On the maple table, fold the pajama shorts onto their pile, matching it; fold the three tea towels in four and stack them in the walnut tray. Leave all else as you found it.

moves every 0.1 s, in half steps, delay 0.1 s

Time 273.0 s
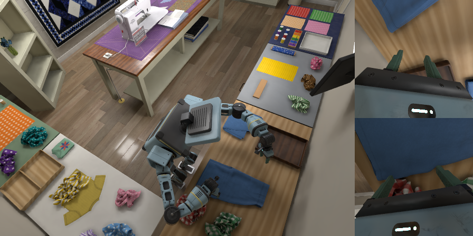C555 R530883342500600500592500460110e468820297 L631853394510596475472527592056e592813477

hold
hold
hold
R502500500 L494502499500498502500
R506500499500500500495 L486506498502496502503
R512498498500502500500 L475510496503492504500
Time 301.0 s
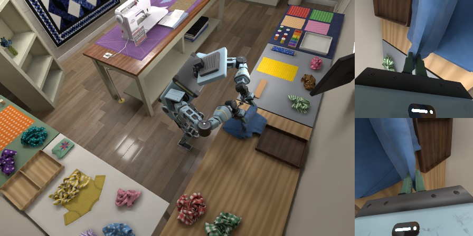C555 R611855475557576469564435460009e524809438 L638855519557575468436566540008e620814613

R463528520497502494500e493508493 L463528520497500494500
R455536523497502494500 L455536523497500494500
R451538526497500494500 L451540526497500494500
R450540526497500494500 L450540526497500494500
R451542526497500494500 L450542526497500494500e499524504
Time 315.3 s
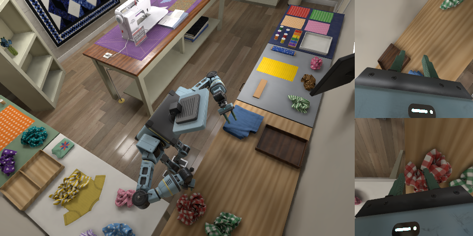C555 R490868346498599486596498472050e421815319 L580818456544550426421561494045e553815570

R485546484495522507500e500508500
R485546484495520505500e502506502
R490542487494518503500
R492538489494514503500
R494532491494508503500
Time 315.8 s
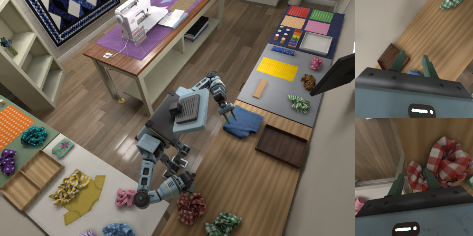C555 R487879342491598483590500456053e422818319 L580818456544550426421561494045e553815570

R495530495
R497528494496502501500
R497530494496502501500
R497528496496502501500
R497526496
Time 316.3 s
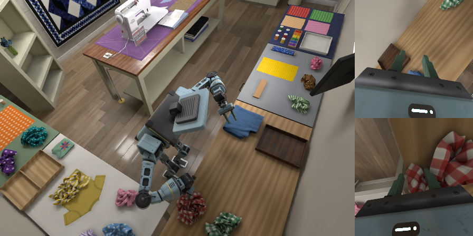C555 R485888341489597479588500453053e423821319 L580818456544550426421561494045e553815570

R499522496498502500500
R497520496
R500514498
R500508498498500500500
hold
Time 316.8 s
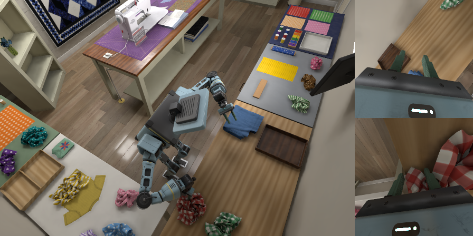C555 R485892340488597478588500452053e423822319 L580818456544550426421561494045e553815570

hold
hold
R500500500500500500489
hold
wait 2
R500500500500500500490
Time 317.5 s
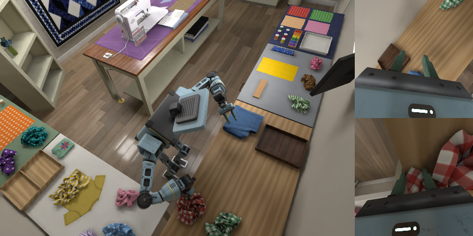C555 R485893340488597477588500452042e424823319 L580818456544550426421561494045e553815570

R500500500500500500490
R500500500500500500497
hold
hold
hold
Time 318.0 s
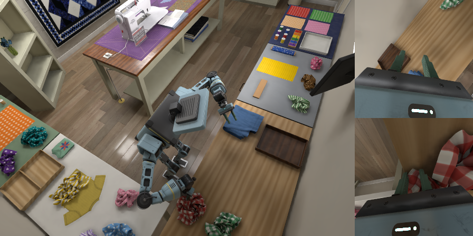C555 R485893340488597477588500452029e424823319 L580818456544550426421561494045e553815570

R500500500500500500490
hold
R500500500500500500497
hold
hold
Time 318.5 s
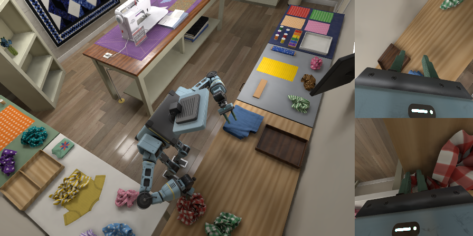C555 R485893340488597477588500452016e424823319 L580818456544550426421561494045e553815570

hold
R500500500500500500492
R500500500500500500492
R500500500500500500495
hold
hold
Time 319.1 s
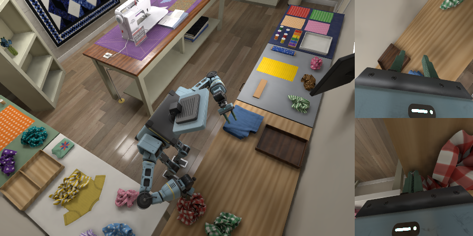C555 R485893340488597477588500452003e424823319 L580818456544550426421561494045e553815570

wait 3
R502494502502500500500
R504484501502500498500
R511472502503502493500
R515462504507502491500
R519452503508500489500
R521446505508500489500
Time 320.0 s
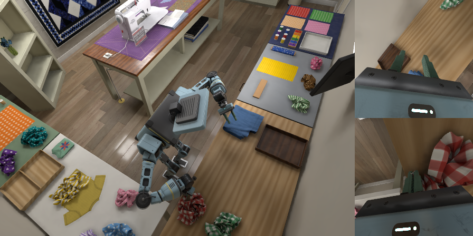C555 R487887340492598480587497451003e422821319 L580818456544550426421561494045e553815570

R523442506508500487500
R525440506508500487500
R525440504508502487500e490478500
R523442504508502487500
R519448505508500489500
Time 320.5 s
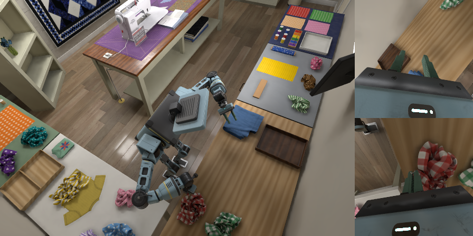C555 R493871342504599488586491450003e419816319 L580818456544550426421561494045e553815570

R517458503507500491500
R512470502505500493500
R508480501503500495500
R504490501
R502498500500500498500
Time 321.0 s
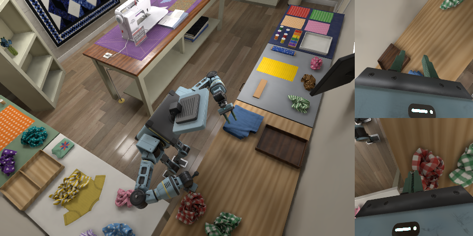C555 R497861343512599494585487449003e419814319 L580818456544550426421561494045e553815570

R500500500
hold
hold
R502494500500500498500
R506486499499500496500
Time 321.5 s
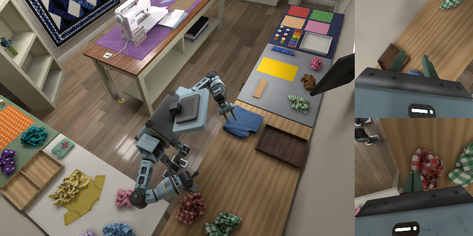C555 R498860343513599493585486449003e418814319 L580818456544550426421561494045e553815570

R510474496499500492500
R514464496498500488500
R517454495497500484500
R521444495497500482500
R525436492497500480500
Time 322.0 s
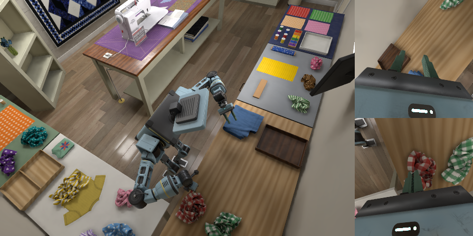C555 R501851342523597492583476450003e417812319 L580818456544550426421561494045e553815570

R529428491497500478500
R529422493496500476500e498482502
R529420493498498476500e498480502
R531418493498498474500e500484502
R531416493498500474500e504484501
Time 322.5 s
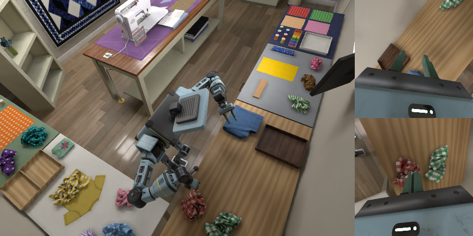C555 R508833340540591490577460451003e417808320 L580818456544550426421561494045e553815570

R530418495498500476500e506482501
R530418497500498476500
R528424498500498478500
R528426498501498480500
R527430502501498482500
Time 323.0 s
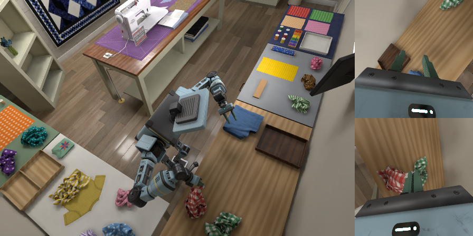C555 R516811339560580490567444452003e419804320 L580818456544550426421561494045e553815570

R525432506501498482500
R528432510501496482500
R530430513501494480500
R533426519501492480500e527476504
R534426523501492480500e527472506
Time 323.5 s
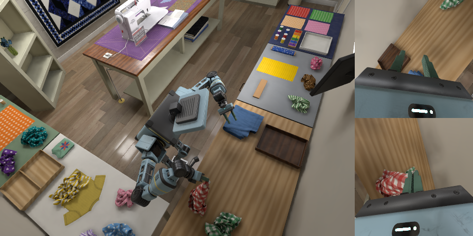C555 R524790341574567494557432453003e427798320 L580818456544550426421561494045e553815570

R537426527501492480500
R537428531501492480500
R538428532501490480500
R538430532499490480500
R538432532499492482500
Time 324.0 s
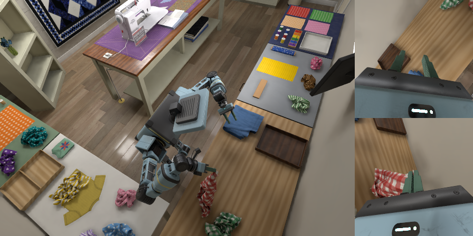C555 R534770349585553501548423457003e436792322 L580818456544550426421561494045e553815570

R538432534499492482500
R536436537501492482500e532474513
R536440537501492482500
R534444535499492484500
R534450535500492486500
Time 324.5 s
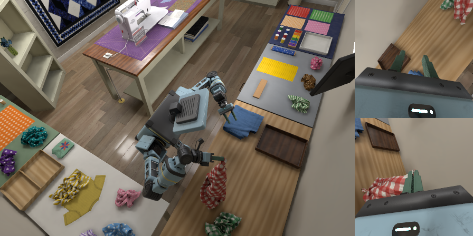C555 R545753358592538508538416461003e447785326 L580818456544550426421561494045e553815570

R534452537502494488500
R537454539502494488500
R537454543502494488500
R540454546502494488500
R542456548502494488500
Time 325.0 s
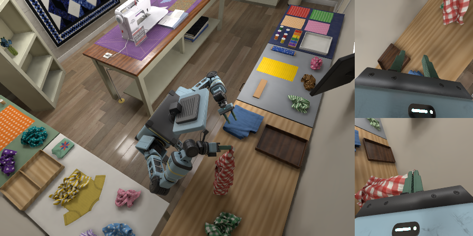C555 R553741368595529513532413461003e455780330 L580818456544550426421561494045e553815570

R542456550502494486500
R540458550502494486500e537478531
R538460551502494488500e531476531
R538464547502496489500
R535468541503496491500
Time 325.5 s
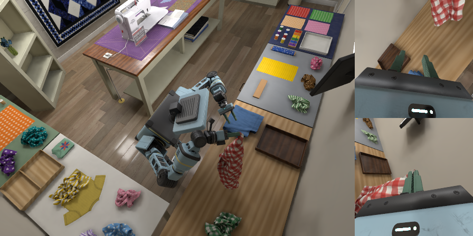C555 R565730381597518519524411462003e466774339 L580818456544550426421561494045e553815570

R528474536501496492500
R523478529501496492500
R516484522501498494500
R510490513
R505494507500500498500
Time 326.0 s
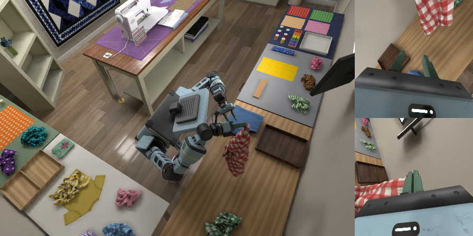C555 R572723391597511522519410461003e473771346 L580818456544550426421561494045e553815570

hold
hold
hold
hold
hold
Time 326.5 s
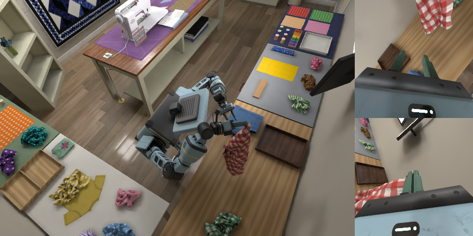C555 R573723391597510522519410461003e474771346 L580818456544550426421561494045e553815570

hold
hold
hold
hold
hold
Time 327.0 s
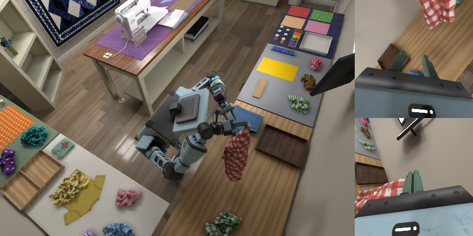C555 R573723391597510522519410461003e474771346 L580818456544550426421561494045e553815570

hold
hold
hold
hold
hold
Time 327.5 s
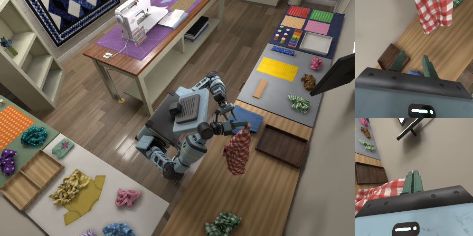C555 R573723391597510522519410461003e474771346 L580818456544550426421561494045e553815570

hold
hold
hold
hold
hold
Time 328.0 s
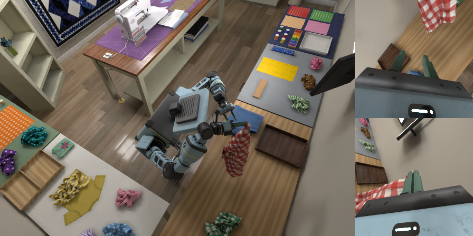C555 R573723391597510522519410461003e474771346 L580818456544550426421561494045e553815570

hold
hold
hold
hold
hold
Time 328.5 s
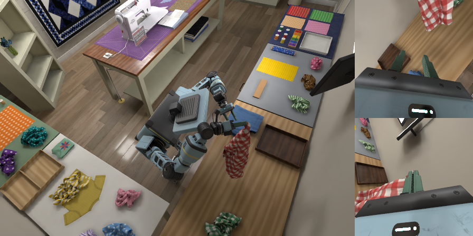C555 R573723391597510522519410461003e474771346 L580818456544550426421561494045e553815570

hold
hold
hold
hold
hold
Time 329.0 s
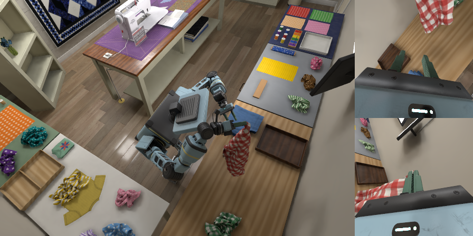C555 R573723391597510522519410461003e474771346 L580818456544550426421561494045e553815570

hold
hold
hold
hold
hold
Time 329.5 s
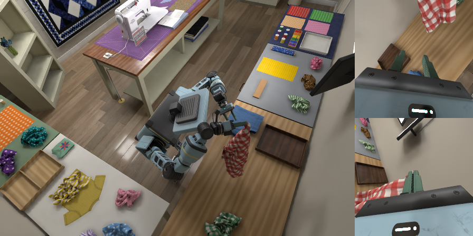C555 R573723391597510522519410461003e474771346 L580818456544550426421561494045e553815570

hold
hold
hold
hold
hold
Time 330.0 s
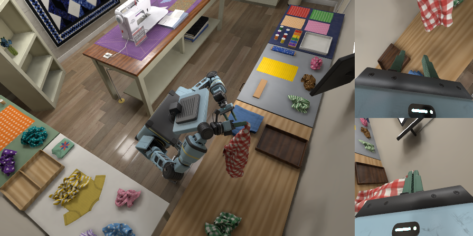C555 R573723391597510522519410461003e474771346 L580818456544550426421561494045e553815570

hold
hold
hold
hold
hold
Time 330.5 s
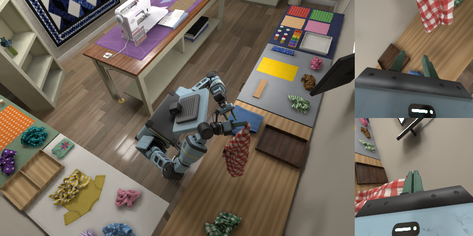C555 R573723391597510522519410461003e474771346 L580818456544550426421561494045e553815570

hold
hold
hold
hold
hold
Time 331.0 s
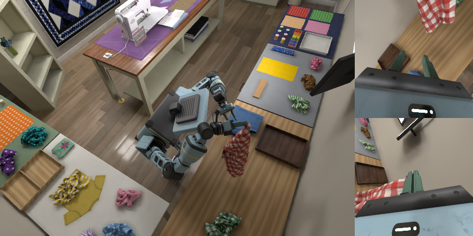C555 R573723391597510522519410461003e474771346 L580818456544550426421561494045e553815570

hold
hold
hold
hold
hold
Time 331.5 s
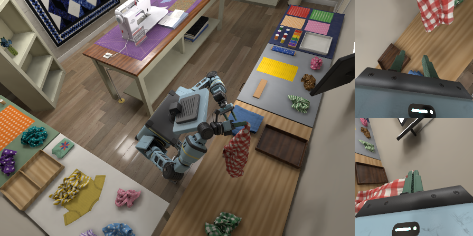C555 R573723391597510522519410461003e474771346 L580818456544550426421561494045e553815570

L500500498498500500500
L499500496494502503500
L499500494493504505500
L500498490491506507500
L500498488485508510500
